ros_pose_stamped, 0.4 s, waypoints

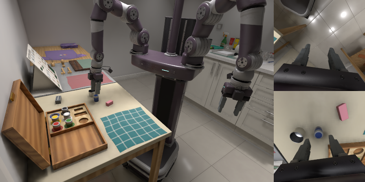R 377 -283 81, 12 -4 -99, 29 96 0, 55. L 218 427 169, -1 -1 -100, -29 96 0, 54. Base. Camera 909 404 532, -73 -50 -47, -59 80 6
right_pose: {position: {x: 0.3775, y: -0.2831, z: 0.0809}, orientation: {x: 0.144, y: 0.988, z: -0.009, w: 0.061}}
right_gripper: {position: 0.0548}
left_pose: {position: {x: 0.2175, y: 0.4268, z: 0.1693}, orientation: {x: 0.145, y: -0.989, z: 0.002, w: 0.003}}
left_gripper: {position: 0.0539}
base: {forward: 0.0000, left: 0.0000, turn_left: 0.000}

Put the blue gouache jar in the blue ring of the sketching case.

right_pose: {position: {x: 0.3759, y: -0.2843, z: 0.0761}, orientation: {x: 0.144, y: 0.988, z: -0.010, w: 0.059}}
left_pose: {position: {x: 0.2182, y: 0.4267, z: 0.1693}, orientation: {x: 0.145, y: -0.989, z: 0.002, w: 0.003}}
